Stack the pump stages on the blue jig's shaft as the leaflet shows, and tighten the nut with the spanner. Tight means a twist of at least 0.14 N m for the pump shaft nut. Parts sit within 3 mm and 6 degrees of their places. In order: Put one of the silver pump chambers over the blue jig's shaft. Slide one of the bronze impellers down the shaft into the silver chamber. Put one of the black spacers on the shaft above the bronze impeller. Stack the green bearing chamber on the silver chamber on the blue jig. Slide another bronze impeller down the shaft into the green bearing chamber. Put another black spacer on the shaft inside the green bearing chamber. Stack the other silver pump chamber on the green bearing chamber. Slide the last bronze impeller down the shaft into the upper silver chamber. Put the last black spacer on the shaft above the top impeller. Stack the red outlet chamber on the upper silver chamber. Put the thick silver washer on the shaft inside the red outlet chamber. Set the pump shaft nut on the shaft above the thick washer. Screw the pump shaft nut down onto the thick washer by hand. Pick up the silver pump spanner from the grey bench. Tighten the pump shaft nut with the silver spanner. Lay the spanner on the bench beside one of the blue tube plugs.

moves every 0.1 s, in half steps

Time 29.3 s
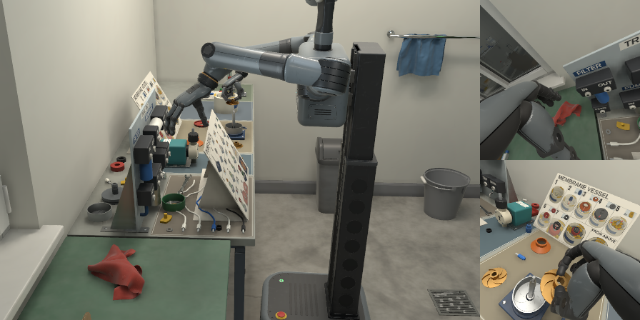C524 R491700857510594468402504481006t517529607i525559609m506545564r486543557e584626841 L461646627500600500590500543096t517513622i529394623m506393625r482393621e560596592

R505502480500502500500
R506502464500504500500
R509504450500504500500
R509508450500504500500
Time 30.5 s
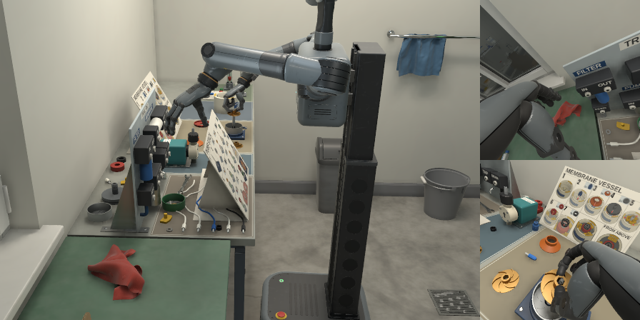C524 R493709845509594468401504485006t517529607i525559609m506545564r486543556e588624841 L461646627500600500590500543096t517513622i529394623m506393625r482393621e560596592

R502520501
R502526501
R502530501
R504538499
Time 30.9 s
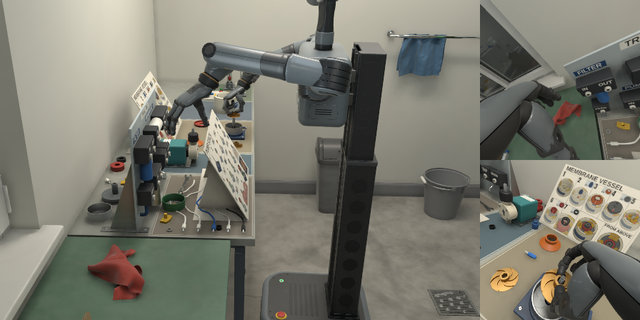C524 R493712845508595469401503485006t518529607i525560609m506545564r486543556e587627841 L461646627500600500590500543096t517513622i529394623m506393625r482393621e560596592

R504544499
R504548499
R504546499
R504546499e489520500
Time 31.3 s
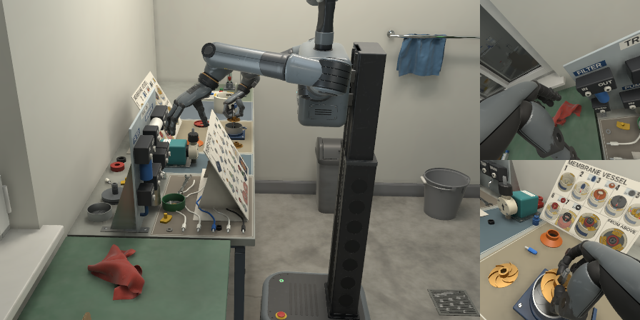C524 R493717845508595468401504485006t518529606i525560609m506545564r486543556e587631841 L461646627500600500590500543096t517513622i529394623m506393625r482393621e560596592

R504546499e492520499
R505544498e499524497
R503540497
R503534497499500497500
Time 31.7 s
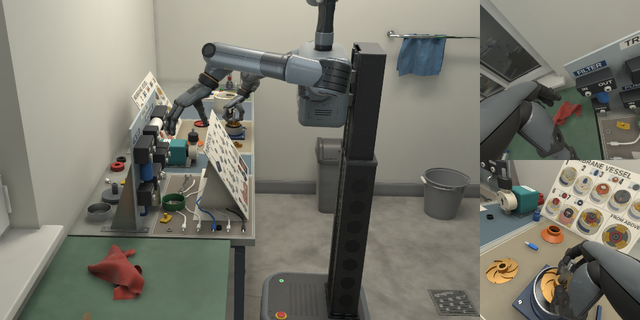C524 R493723845508595468401504485006t518529606i525560609m506545564r486543556e585634840 L461646627500600500590500543096t517513622i529394623m506393625r482393621e560596592

hold
hold
R503510499
R501502498t500505499i499494498
R501500498t500502499i500498499
